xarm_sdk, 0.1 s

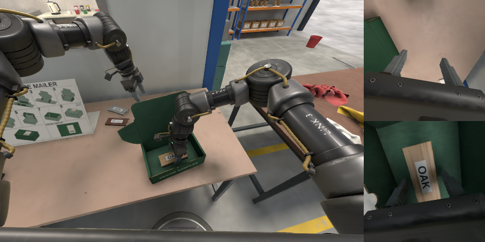R 424 45 38, -9 19 -98, 92 40 0, 72. L 641 207 216, 0 -21 -98, 100 0 0, 72. Base. Head 1 48. Camera 129 1 608, 67 1 -74, 2 -100 0
right.set_servo_cartesian([424.2, 45.0, 37.6, -179.8, -12.1, 113.7])
right.set_gripper_position(557)
left.set_servo_cartesian([640.8, 207.4, 216.4, 179.8, 11.9, 90.1])
left.set_gripper_position(557)
base.move(0.0, 0.0, 0.0)
head.move(0.9, 48.1)

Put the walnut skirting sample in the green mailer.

right.set_servo_cartesian([424.4, 42.1, 74.4, -179.8, -12.1, 113.8])
left.set_servo_cartesian([643.0, 220.5, 207.2, 178.3, 11.7, 77.8])
left.set_gripper_position(619)
base.move(0.1, 0.0, 0.0)
